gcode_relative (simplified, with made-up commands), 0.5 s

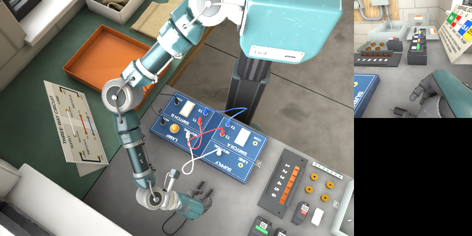R 427 -101 51, -53 34 -77, 51 86 3, 11, tips 15 28 124, 15 66 126, 6 44 74, -10 40 66, -22 39 60. Base. Camera 634 -103 1113, -41 -13 -90, -21 98 -5

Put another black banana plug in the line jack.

G91 G1 X-21.0 Y11.9 Z-26.0 A-0.6 B0.9 C-0.5 S11.7
